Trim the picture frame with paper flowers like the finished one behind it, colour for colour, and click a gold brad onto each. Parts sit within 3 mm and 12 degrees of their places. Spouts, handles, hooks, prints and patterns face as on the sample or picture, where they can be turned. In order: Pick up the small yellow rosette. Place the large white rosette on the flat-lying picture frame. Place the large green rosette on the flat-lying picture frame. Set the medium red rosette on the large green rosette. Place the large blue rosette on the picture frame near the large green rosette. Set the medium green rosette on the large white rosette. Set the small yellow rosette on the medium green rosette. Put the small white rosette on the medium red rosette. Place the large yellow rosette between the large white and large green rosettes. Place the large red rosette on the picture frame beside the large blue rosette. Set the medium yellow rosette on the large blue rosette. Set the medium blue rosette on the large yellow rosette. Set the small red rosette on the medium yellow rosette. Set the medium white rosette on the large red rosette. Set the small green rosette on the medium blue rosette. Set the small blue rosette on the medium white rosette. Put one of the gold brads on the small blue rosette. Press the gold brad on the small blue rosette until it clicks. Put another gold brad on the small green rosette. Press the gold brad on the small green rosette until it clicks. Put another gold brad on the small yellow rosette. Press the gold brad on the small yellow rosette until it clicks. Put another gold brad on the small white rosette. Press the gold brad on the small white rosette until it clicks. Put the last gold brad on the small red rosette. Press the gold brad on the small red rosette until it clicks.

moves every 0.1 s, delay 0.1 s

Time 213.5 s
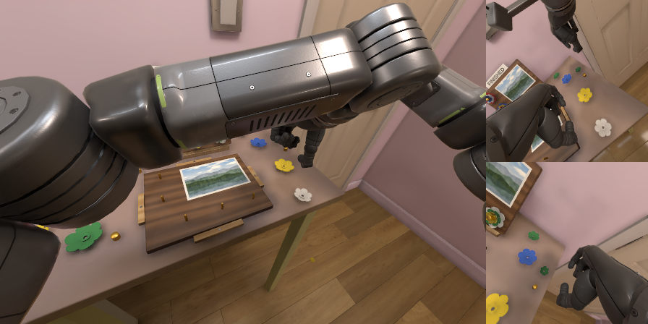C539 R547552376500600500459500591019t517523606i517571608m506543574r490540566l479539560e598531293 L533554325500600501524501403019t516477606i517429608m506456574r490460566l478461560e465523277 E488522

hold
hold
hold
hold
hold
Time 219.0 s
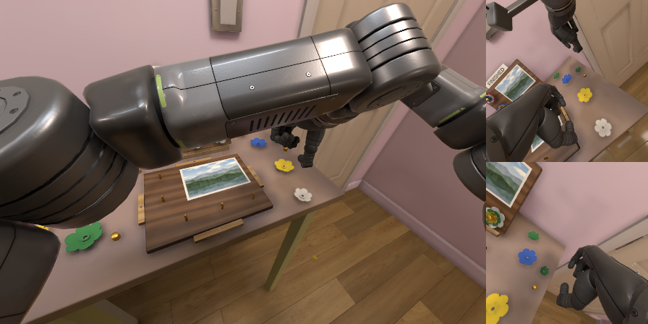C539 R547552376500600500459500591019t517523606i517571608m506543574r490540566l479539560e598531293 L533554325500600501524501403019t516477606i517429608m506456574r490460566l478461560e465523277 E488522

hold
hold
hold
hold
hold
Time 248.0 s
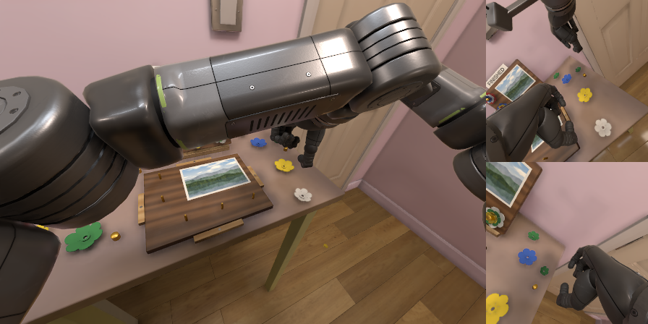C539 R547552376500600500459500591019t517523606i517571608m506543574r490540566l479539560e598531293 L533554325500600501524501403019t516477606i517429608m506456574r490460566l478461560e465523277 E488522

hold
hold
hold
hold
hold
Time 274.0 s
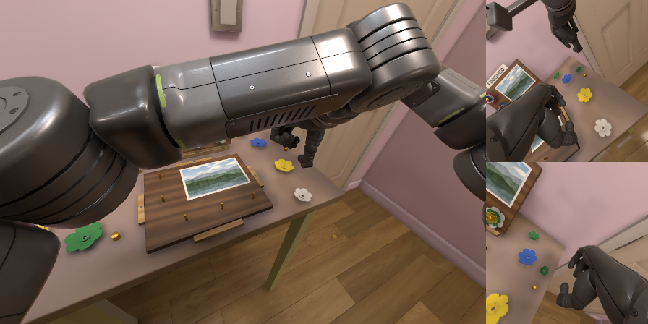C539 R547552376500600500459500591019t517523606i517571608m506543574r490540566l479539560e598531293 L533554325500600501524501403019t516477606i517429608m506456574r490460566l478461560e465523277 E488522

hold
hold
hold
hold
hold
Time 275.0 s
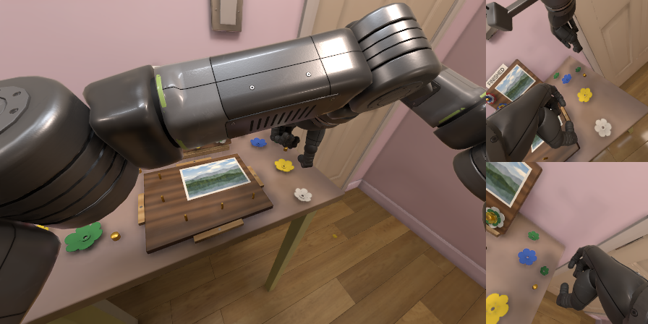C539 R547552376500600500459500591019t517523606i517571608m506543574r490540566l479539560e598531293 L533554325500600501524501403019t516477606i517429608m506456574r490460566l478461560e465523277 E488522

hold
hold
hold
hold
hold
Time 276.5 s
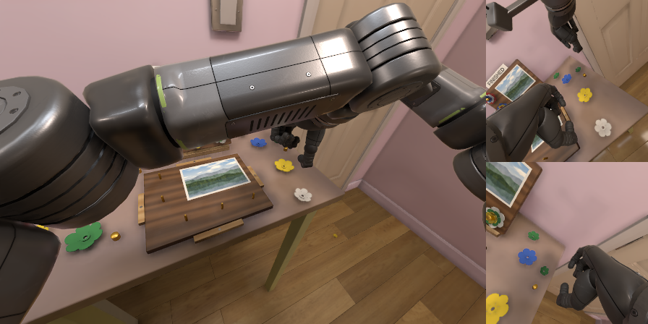C539 R547552376500600500459500591019t517523606i517571608m506543574r490540566l479539560e598531293 L533554325500600501524501403019t516477606i517429608m506456574r490460566l478461560e465523277 E488522

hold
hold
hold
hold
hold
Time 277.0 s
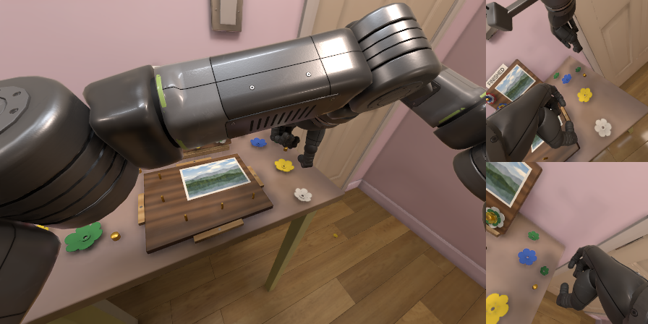C539 R547552376500600500459500591019t517523606i517571608m506543574r490540566l479539560e598531293 L533554325500600501524501403019t516477606i517429608m506456574r490460566l478461560e465523277 E488522

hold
R502498497 L496498497
R507497494500501500500 L491497496e492495499
R514494489500503500500 L482495494500501500500e483487498
R520492485500506500500 L474492492e474482496
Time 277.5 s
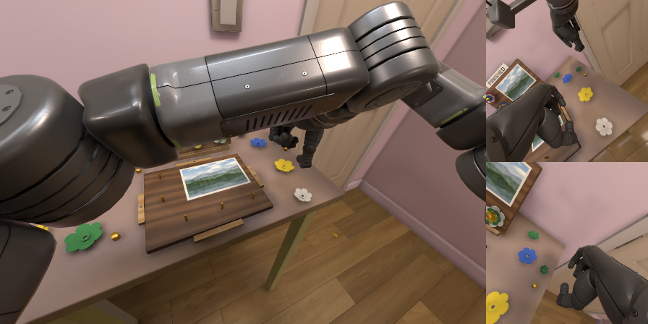C539 R549552375500600500460500592019t517523606i517571608m506543574r490540566l479539560e601531291 L531554325500600501524501403019t516477606i517429608m506456574r490460566l478461560e461521277 E488522

R529491480500508500500 L465490489500501500500e462478492
R535488477500509500500 L458488487500502500500e457471486
R541488474500510500500 L452488484499502500500e452473483
R542486472500510500500 L450487484499502500500e452484485
R544487471499511499500 L449488484499502500500e450495487
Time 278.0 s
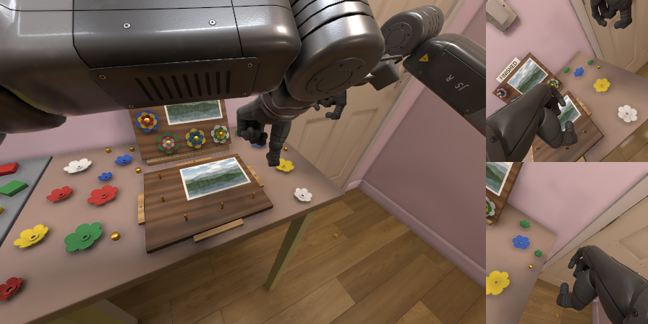C539 R566547364499600501474499597019t517523606i517571608m506543574r490540566l479539560e615531280 L511549319500600501521501402019t516477606i517429608m506456574r490460566l478461560e437508270 E488522

R544487472499511499500 L449488485499502500500e451500486
R544487472499511500500 L449487485500502500500e452501483
R543487472500511500500 L450487484500502500500e454503481
R543486471500511500500 L449487483500502501500e455504478
R543486472500511500500 L449487484499502501500e458506477
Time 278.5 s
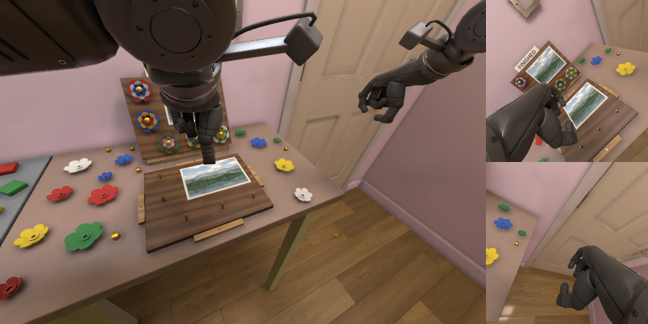C539 R589541350500600500494499600019t517523606i517571608m506543574r490540566l479539560e626534267 L485543311501600501518501402019t516477606i517429608m506456574r490460566l478461560e412509261 E488522

R544487472499511499500 L449487484499502500500e460508475
R543487472499510499500 L449488485499502500500e461510473
R543487472500510499500 L449488485500502500500
R543486472500511500500 L449487484500502500500
R541487473500511500500 L449487484500502500500
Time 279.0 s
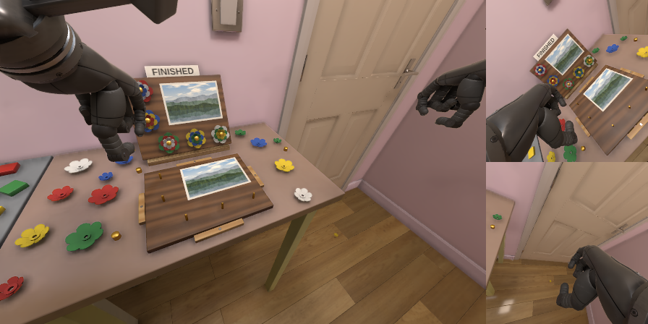C539 R612535336500600500513500599019t517523606i517571608m506543574r490540566l479539560e633539257 L459537304501600501514501401019t516477606i517429608m506456574r490460566l478461560e391515246 E488522

R538488475500510500500 L450487484500502501500
R532490479499508499500 L451488485500502501500e475513468
R525492483499506499500 L455489486499502500500
R517494488500504499500 L462491488
R510496492500503500500 L470492490500501500500
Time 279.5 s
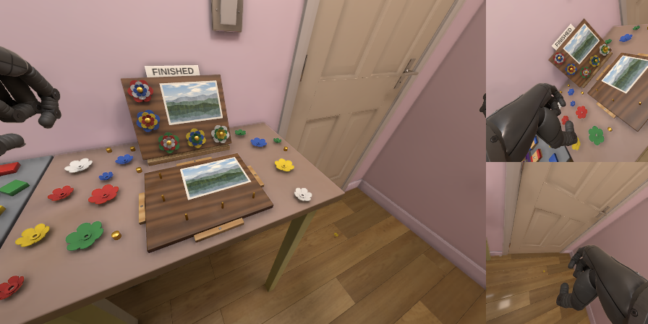C539 R629530326500600500528500596019t517523606i517571608m506543574r490540566l479539560e635541253 L434531297501600500510500401019t516477606i517429608m506456574r490460566l478461560e379522232 E488522

R504497496 L479494493
L487496496
L494498498
hold
hold
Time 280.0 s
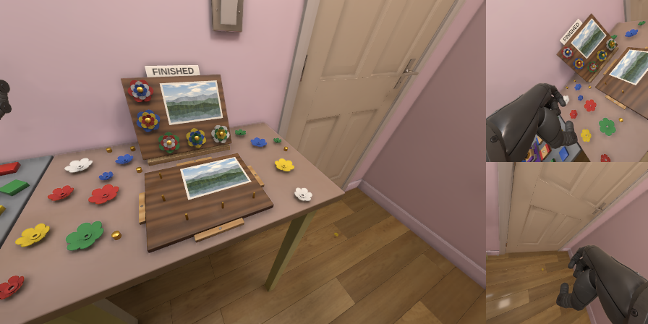C539 R631530324500600500530500595019t517523606i517571608m506543574r490540566l479539560e635541253 L427530295500600500510500400019t516477606i517429608m506456574r490460566l478461560e377524229 E488522

hold
hold
hold
R499501500 L499502499
R499508501e499511506 L499510501499501500500e499518514
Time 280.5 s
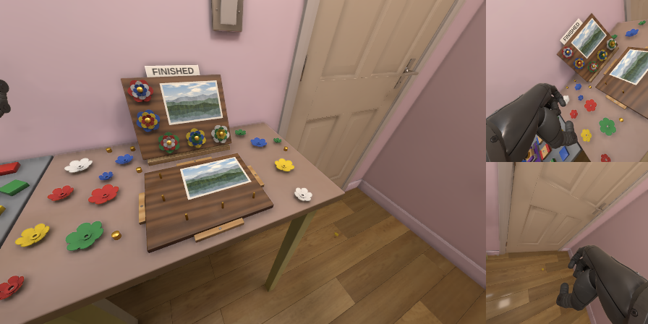C539 R631530324500600500530500596019t517523606i517571608m506543574r490540566l479539560e635541253 L427530295500600500510500400019t516477606i517429608m506456574r490460566l478461560e377524228 E488522

R499518502499500499500e497525514 L498519502e499536527
R499527504e496536519 L498528504498500500500e499548533
R498529503499500500500e497537515 L499530503e500548531
R499528499e500533507 L500529500e500546529
R500522497500500500500e500525503 L500522497e500535521
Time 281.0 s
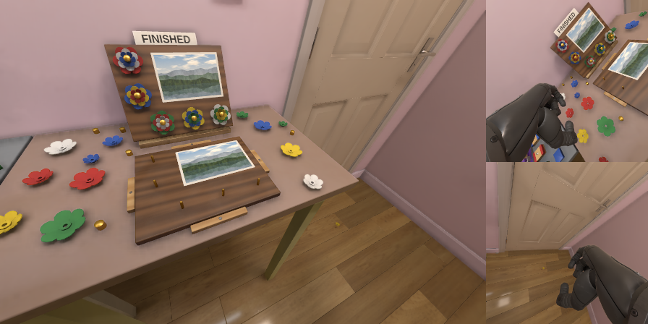C542 R628533319500600498529502596019t517523606i517571608m506543574r490540566l479539560e632548251 L424533288500600498510498400019t516477606i517429608m506456574r490460566l478461560e374537234 E488522

R499519499499500499500e500519503 L500515496e498522512
R498515500e499516504 L499512497e498514506
R499515502499500500500e498516505 L499511498e498513502
R498521507498500500500e498518506 L499511498e498512502
R498527510497500500500e498521509 L500510497501500500500e498512502
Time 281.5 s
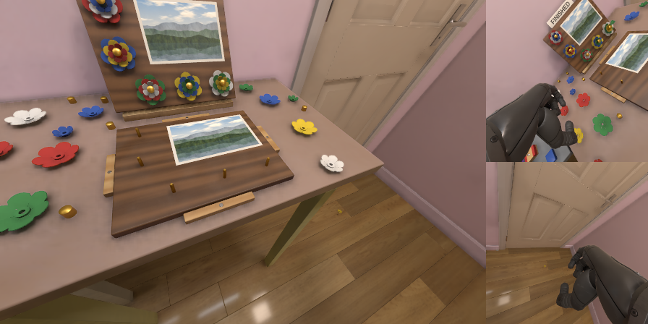C546 R632528312501600497530503595019t517523606i517571608m506543574r490540566l479539560e635542246 L427526282500600499509499400019t516477606i517429608m506456574r490460566l478461560e377530232 E488522

R498520508e496518512 L500503495e500509504
R499506502499500500500e496510508 L500497494501500500500
hold
hold
hold
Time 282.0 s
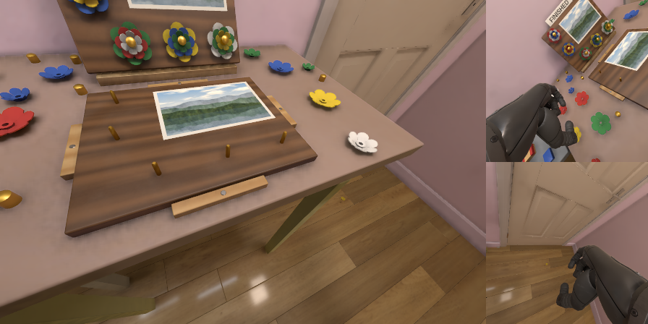C551 R632521302501600494531506595019t517523606i517571608m506543574r490540566l479539560e634533236 L428514270500600500508500400019t516477606i517429608m506456574r490460566l478461560e377519224 E488522

hold
hold
hold
R499499499
hold
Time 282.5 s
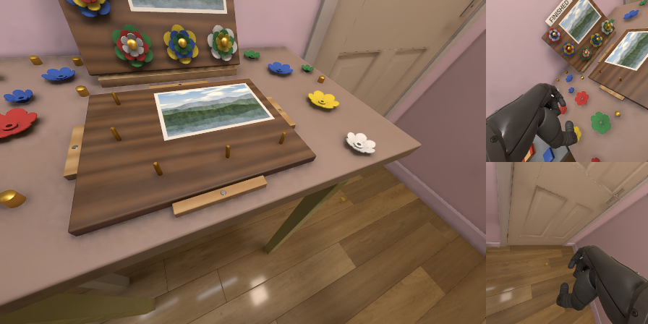C551 R632522303501600494531506595019t517523606i517571608m506543574r490540566l479539560e634534237 L428515271500600500508500400019t516477606i517429608m506456574r490460566l478461560e377520224 E488522

hold
hold
hold
hold
hold
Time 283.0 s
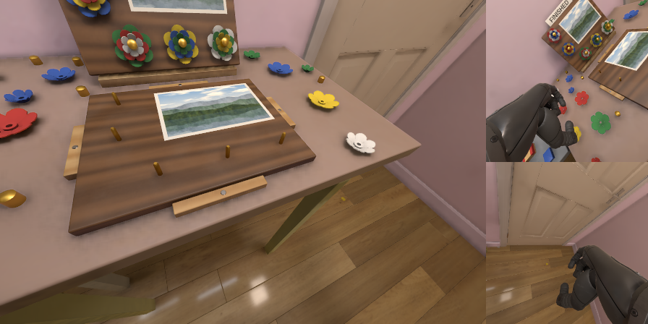C551 R632522303501600494531506595019t517523606i517571608m506543574r490540566l479539560e634534237 L428515271500600500508500400019t516477606i517429608m506456574r490460566l478461560e377520225 E488522

hold
hold
hold
hold
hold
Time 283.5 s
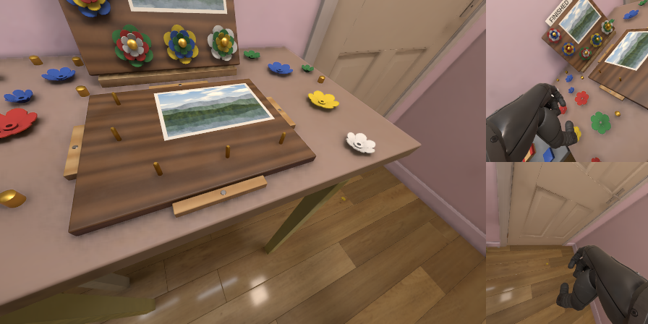C551 R632522303501600494531506595019t517523606i517571608m506543574r490540566l479539560e634534237 L428515271500600500508500400019t516477606i517429608m506456574r490460566l478461560e377520224 E488522

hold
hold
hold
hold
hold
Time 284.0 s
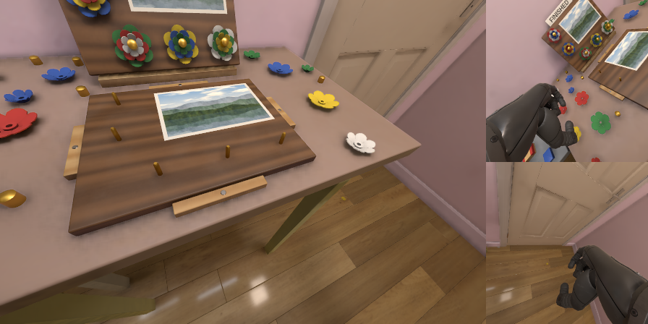C551 R632522303501600494531506595019t517523606i517571608m506543574r490540566l479539560e634534237 L428515271500600500508500400019t516477606i517429608m506456574r490460566l478461560e377520224 E488522

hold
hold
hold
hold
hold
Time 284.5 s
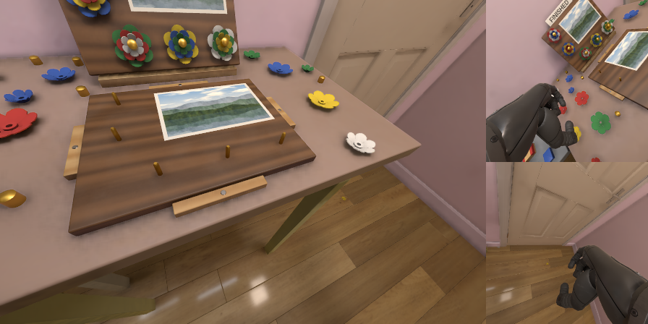C551 R632522303501600494531506595019t517523606i517571608m506543574r490540566l479539560e634534237 L428515271500600500508500400019t516477606i517429608m506456574r490460566l478461560e377520224 E488522

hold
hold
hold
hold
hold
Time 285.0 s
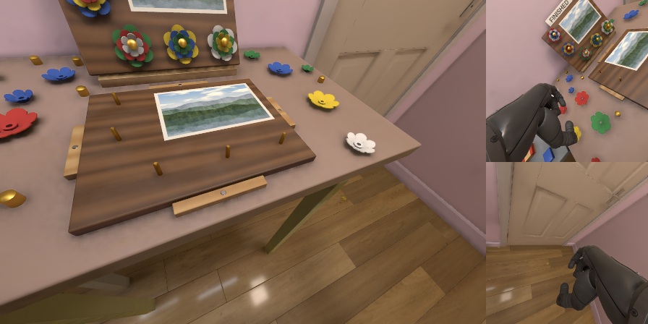C551 R632522303501600494531506595019t517523606i517571608m506543574r490540566l479539560e634534237 L428515271500600500508500400019t516477606i517429608m506456574r490460566l478461560e377520224 E488522

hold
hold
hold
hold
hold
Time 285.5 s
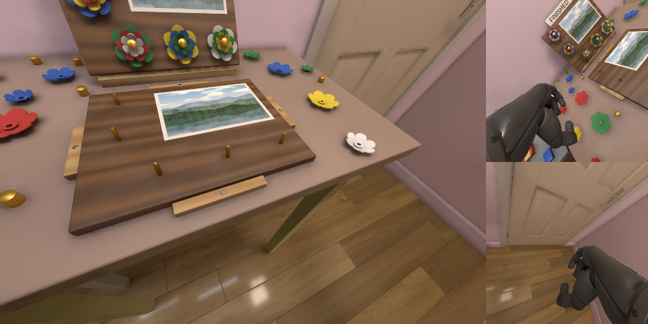C551 R632522303501600494531506595019t517523606i517571608m506543574r490540566l479539560e634534237 L428515271500600500508500400019t516477606i517429608m506456574r490460566l478461560e377520224 E488522

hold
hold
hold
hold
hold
